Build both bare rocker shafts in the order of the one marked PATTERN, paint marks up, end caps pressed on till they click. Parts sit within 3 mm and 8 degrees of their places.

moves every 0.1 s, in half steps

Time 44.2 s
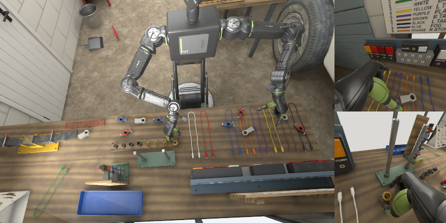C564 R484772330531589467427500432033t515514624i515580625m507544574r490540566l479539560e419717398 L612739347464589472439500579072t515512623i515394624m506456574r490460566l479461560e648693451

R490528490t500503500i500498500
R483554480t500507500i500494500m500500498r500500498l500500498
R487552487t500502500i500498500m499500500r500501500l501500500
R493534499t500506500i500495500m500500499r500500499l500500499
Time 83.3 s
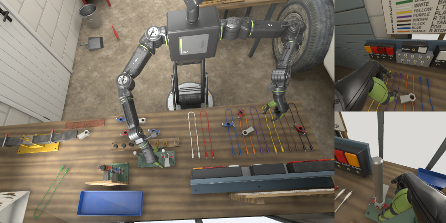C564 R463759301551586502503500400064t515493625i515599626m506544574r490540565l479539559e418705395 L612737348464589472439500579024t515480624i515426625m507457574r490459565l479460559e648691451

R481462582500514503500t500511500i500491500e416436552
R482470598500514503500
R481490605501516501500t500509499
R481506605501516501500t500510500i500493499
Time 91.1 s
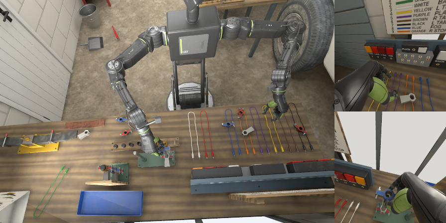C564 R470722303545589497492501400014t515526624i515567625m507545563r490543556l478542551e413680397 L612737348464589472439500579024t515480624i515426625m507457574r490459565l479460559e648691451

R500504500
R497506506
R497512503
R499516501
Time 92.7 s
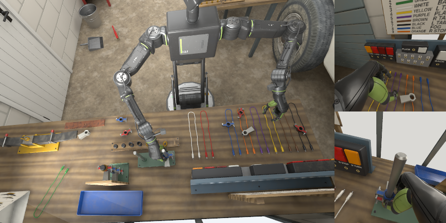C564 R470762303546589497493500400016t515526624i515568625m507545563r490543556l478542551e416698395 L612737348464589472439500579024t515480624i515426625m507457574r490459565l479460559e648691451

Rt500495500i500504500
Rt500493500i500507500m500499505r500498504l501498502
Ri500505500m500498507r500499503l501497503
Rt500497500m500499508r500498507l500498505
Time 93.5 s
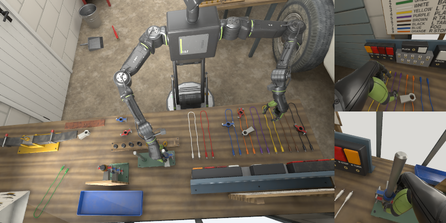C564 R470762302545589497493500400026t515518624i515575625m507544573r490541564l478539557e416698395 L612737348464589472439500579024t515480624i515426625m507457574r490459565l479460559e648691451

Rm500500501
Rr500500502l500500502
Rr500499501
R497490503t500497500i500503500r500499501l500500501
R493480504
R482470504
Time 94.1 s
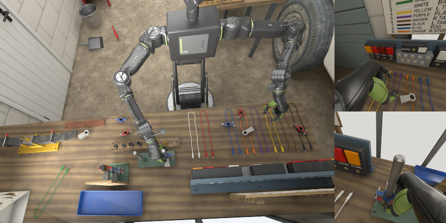C564 R469760303545589497493500400029t514516624i515577625m507544574r490540566l478539560e415697395 L612737348464589472439500579024t515480624i515426625m507457574r490459565l479460559e648691451

R465464505
R455466520t501504500i501497500e469480520
R455470546500498500500t501509499i501493499m500500498r500500498l501500498
R452480563500496500500t500504500i500497500m499500500r499500500l501500500
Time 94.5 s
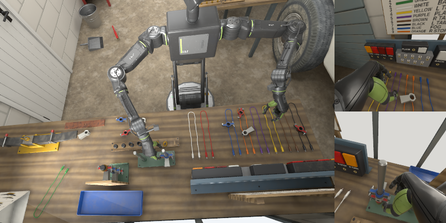C564 R461754307545589497493500400025t515519624i516575625m507544574r490540566l479539559e408693401 L612737348464589472439500579024t515480624i515426625m507457574r490459565l479460559e648690451

R443496570500492500500t500498500i499501500r500500501
R433512566501492499500m500500501r500500501l500500501
R424526554501492499500
R418536540501492499500
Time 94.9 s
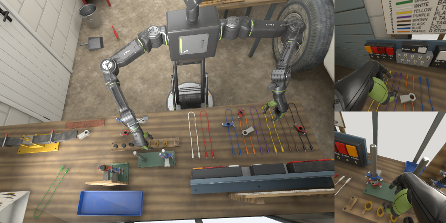C564 R447756321545589499498500400027t515518624i515576625m506544574r490540566l479539560e396695414 L612737348464589472439500579024t515480624i515426625m507457574r490459565l479460559e648690451

R415540532500492500500
R418538526500494500500
R424532520500494500500
R434524516
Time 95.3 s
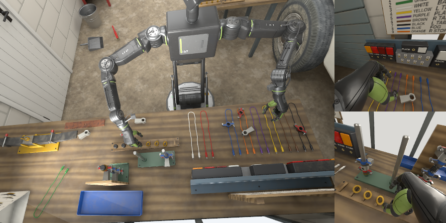C564 R429764326546589501503500400027t515517624i515576625m506544574r490540566l479539560e392700421 L612737348464589472439500579024t515480624i515426625m507457574r490459565l479460559e648691451

R452516512500496500500
R472510509
R487504504
hold
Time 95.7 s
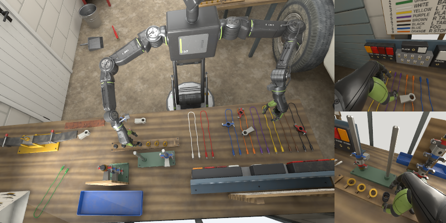C564 R421767327546589502505500400027t515517624i515576625m506544574r490540566l479539560e391703423 L612737348464589472439500579024t515480624i515426625m507457574r490459565l479460559e648691451

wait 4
R501498501
hold
hold
hold
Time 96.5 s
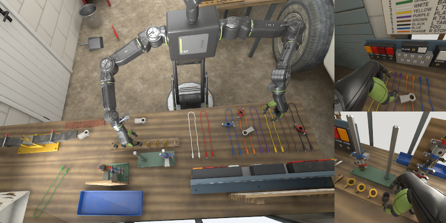C564 R421767327546589502505500400027t515517624i515576625m506544574r490540566l479539560e391703423 L612737348464589472439500579024t515480624i515426625m507457574r490459565l479460559e648691451

R508518491t500503500i500499500e511504480
R513538482t501507500i501494500m500500499r500500498l500500499
R511542486t500502500i500499500m500500501r500499500l501500500
R503540497t500505500i501495500m500500499r500500499l500500499
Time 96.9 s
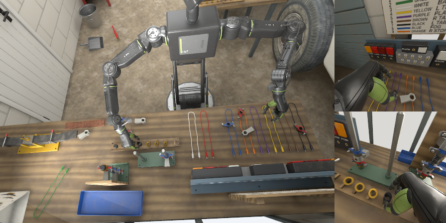C564 R423775324546589502505500400022t515522624i515573625m506543574r490540565l479539559e394706418 L612737348464589472439500579024t515480624i515426625m507457574r490459565l479460559e648691451

R499526501i500497500m500500501r500500501l500500501
R500512503
Rt500504500i500497500
Rt500504500i500497500
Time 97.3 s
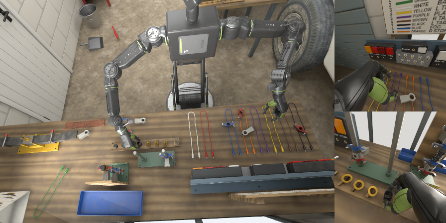C564 R423778325546589502505500400015t515526624i516569625m506543574r490540566l479539560e395708418 L612737348464589472439500579024t515480624i515426625m507457574r490459565l479460559e648691451

hold
Rt500504500i500497500
Rt500504500
Rt499500500i500501500
R499496501t500504499i500497499m500500499r500500499l500500499
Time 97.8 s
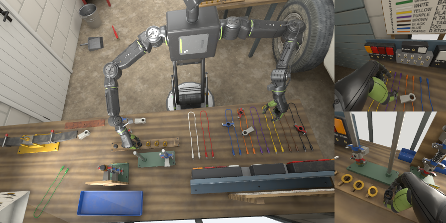C564 R423778325546589502505500400012t515528625i516568625m506543574r490540566l479539560e395708418 L612737348464589472439500579024t515480624i515426625m507457574r490459565l479460559e648691451

R499484501t501508497i501492498m500500497r500500497l501500497
R501468501t501509497i501491498
R506448500i501491498m500500497r500500497l501501497
R514430497m500500497r500500497l501501497
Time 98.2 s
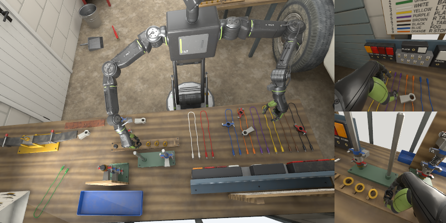C564 R424772324546589502505500400010t515530624i516567625m506543571r490540563l479539557e394705419 L612737348464589472439500579024t515480624i515426625m507457574r490459565l479460559e648691451

R530414493m500500497r500500497
R541402490m500500497r500500497l500500498e497452492
R552402487m500500497r500500497l500500498
R559404483
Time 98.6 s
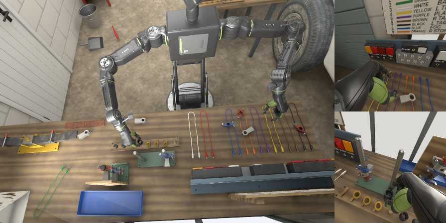C564 R432752322546589502505500400010t515530624i516566625m507544567r490540559l479540554e393695418 L612737348464589472439500579024t515480624i515426625m507457574r490459565l479460559e648690451

R568412480m500500497r500501498l500501498
R572414475500500500500
R572418473e531460460
R573420468m500501498r499501499l500501499
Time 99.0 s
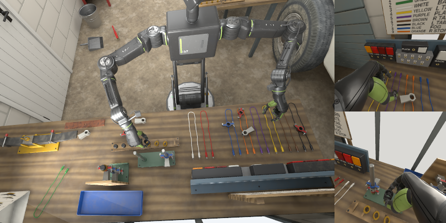C564 R447734316545589502505500400010t515530624i516566625m507544565r490541557l479541552e397687412 L612737348464589472439500579024t515480624i515426625m507457574r490459565l479460559e648691451

R568424465
R561430467
R545446471r500501499
R532460479
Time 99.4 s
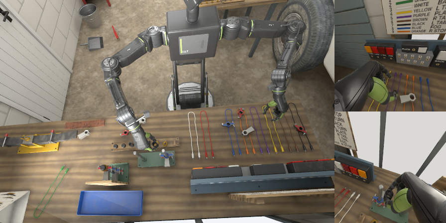C564 R461719309545589503505500400011t515530624i516566625m507545563r490542557l478542551e406681403 L612737348464589472439500579024t515480624i515426625m507457574r490459565l479460559e648691451

R514478491
R503490500
hold
hold
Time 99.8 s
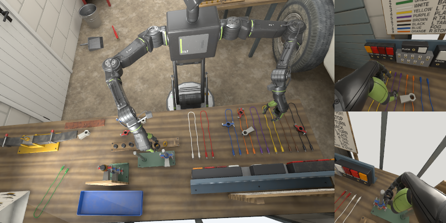C564 R463716307545589503505500400011t515530624i516566625m507545563r490542556l478542551e408680401 L612737348464589472439500579024t515480624i515426625m507457574r490459565l479460559e648691451

hold
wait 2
R496500501
hold
R497498503
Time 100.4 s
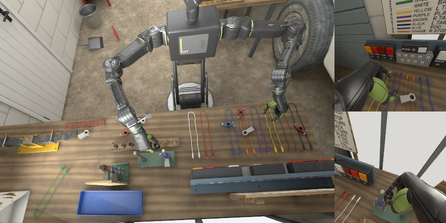C564 R463717307545589502505500400011t515530624i516566625m507545563r490542556l478542551e408680401 L612737348464589472439500579024t515480624i515426625m507457574r490459565l479460559e648691451

hold
hold
R518496490
R535498478
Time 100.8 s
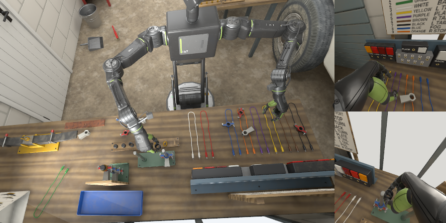C564 R465716306546589502505500400011t515530624i516566625m507545563r490542556l478542551e410680400 L612737348464589472439500579024t515480624i515426625m507457574r490459565l479460559e648691451

R535500478
R523504486
R510506496
R500506503
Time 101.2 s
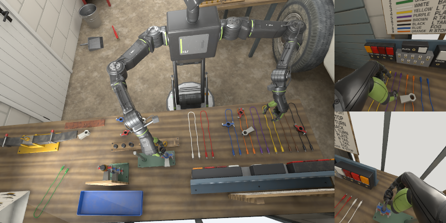C564 R470718303545589503505500400011t515530624i516566625m507545563r490542556l478542551e415681396 L612737348464589472439500579024t515480624i515426625m507457574r490459565l479460559e648691451

R496508504
R497512503
R500516503
R501520504e500504500
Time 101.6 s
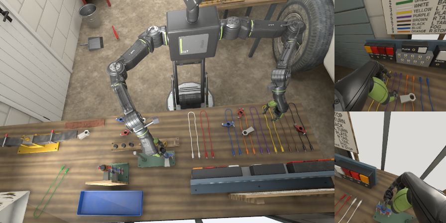C564 R470721303545589502505500400011t515530624i516566625m507545563r490542556l478542551e414682396 L612737348464589472439500579024t515480624i515426625m507457574r490459565l479460559e648691451

R500536506e499506501
R499552504e500522497
R497570503e501534496
R499578501
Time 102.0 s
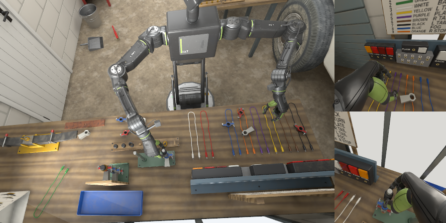C564 R470735303545589503505500400011t515530624i516566625m507545563r490542556l478542551e414686396 L612737348464589472439500579024t515480624i515426625m507457574r490459565l479460559e648691451

R500582503
R499578504
R497560503
R499538504t501506499i501493499r500501500
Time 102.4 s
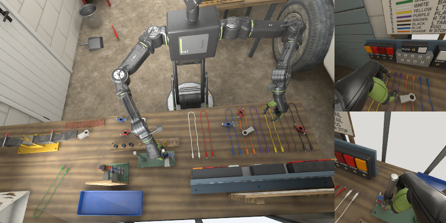C564 R470750303546589503505500400011t515530624i516566625m507545563r490542556l478542551e415694395 L612737348464589472439500579024t515480624i515426625m507457574r490459565l479460559e648691451

R500520503t500502500i500498500
R500508503t500499500i500501500r500499500
Rt500497500i500503500r500499500
Rt500497500i500503500
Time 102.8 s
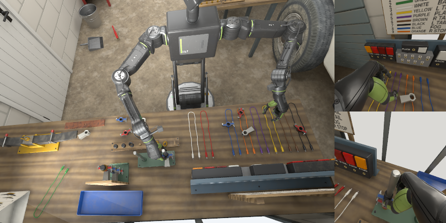C564 R470752303546589502505500400014t515527624i515569625m507545563r490542556l478542551e415696395 L612737348464589472439500579024t515480624i515426625m507457574r490459565l479460559e648691451

hold
Rt500496500m500499504r500500503l500499501
Ri500501500m500500506r500499504l501498505
Rt500497500m500500506r500497504l500499504
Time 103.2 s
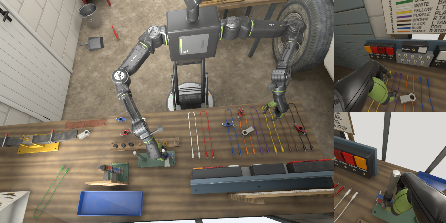C564 R470752303546589502505500400019t515524624i515571625m507544568r490541560l479540554e415696395 L612737348464589472439500579024t515480624i515426625m507457574r490459565l479460559e648691451

R496492501t500498500m500500506r500499506l500499503
R493482501i500501500m500499505l500500502
R480470503
R465464502r500500502l500500502e489484506
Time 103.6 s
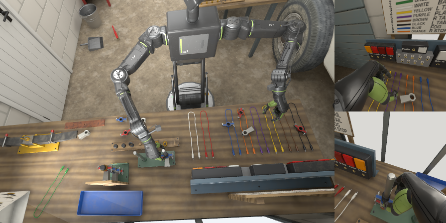C564 R467748303546589502505500400020t515522624i515572625m507543573r490540565l478540557e414695396 L612737348464589472439500579024t515480624i515426625m507457574r490459565l479460559e648691451

R455456512500498500500t500492500i499507500m500500501
R455446532500494500500l500500502
R474442553500490500500i500506500
R502452575500488500500l501500501
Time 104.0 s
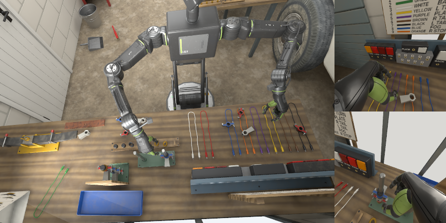C564 R460737311545589504510500400031t515515624i515579625m507543574r490540566l478540559e406690402 L612737348464589472439500579024t515480624i515426625m507457574r490459565l479460559e648691451

R533476583500486500500
R561500577501488499500l501499501e479486524
R581520566501490499500
R587530557500492500500
